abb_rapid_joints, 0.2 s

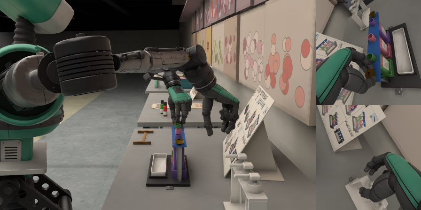R joints 127 70 -117 112 81 -57 34, 518 -261 1065, 0 0 -100, 98 21 0, 38, tips 15 20 125, 24 74 125, 7 74 126, -10 40 66, -22 40 59. L joints 93 43 -89 77 120 -67 -58, 550 134 1001, 1 -1 -100, -8 100 -1, 17, tips 19 -34 123, 24 -65 125, 6 -66 124, -9 -41 58, -21 -40 52. Torso joints 284. Base. Camera 83 -1092 1297, 30 94 -17, 95 -31 -1
T_ROB_R: MoveAbsJ [126.6,69.6,-116.8,112.1,81.4,-57.1,33.9], vmax, fine, tool0;
T_ROB_R: g_MoveTo 38.1;
T_ROB_R: Set_thumb [14.8,20.4,124.5];
T_ROB_R: Set_index [24.1,73.5,125.1];
T_ROB_R: Set_middle [6.5,73.6,125.5];
T_ROB_R: Set_ring [-9.9,40.0,65.9];
T_ROB_R: Set_little [-21.6,39.5,59.0];
T_ROB_L: MoveAbsJ [93.2,43.2,-89.0,77.2,119.7,-67.3,-58.3], vmax, fine, tool0;
T_ROB_L: g_MoveTo 16.9;
T_ROB_L: Set_thumb [18.9,-33.6,123.3];
T_ROB_L: Set_index [23.8,-64.9,125.4];
T_ROB_L: Set_middle [5.8,-66.1,124.0];
T_ROB_L: Set_ring [-9.5,-41.1,57.7];
T_ROB_L: Set_little [-21.3,-40.2,52.5];
Set_torso [284.2];
Set_base [0.0,0.0,0.0];

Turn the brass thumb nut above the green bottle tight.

T_ROB_R: Set_thumb [15.0,20.5,124.6];
T_ROB_R: Set_middle [6.5,73.7,125.5];
T_ROB_R: Set_ring [-9.9,39.9,65.9];
T_ROB_R: Set_little [-21.7,39.7,59.0];
T_ROB_L: MoveAbsJ [92.5,41.3,-88.0,73.9,121.1,-71.0,-63.9], vmax, fine, tool0;
T_ROB_L: g_MoveTo 1.9;
T_ROB_L: Set_thumb [14.9,-56.6,113.3];
T_ROB_L: Set_index [21.4,-48.7,120.1];
T_ROB_L: Set_middle [5.8,-57.1,120.0];
T_ROB_L: Set_ring [-10.5,-42.1,55.7];
T_ROB_L: Set_little [-21.3,-41.2,51.5];
Set_base [0.0,-0.1,0.0];
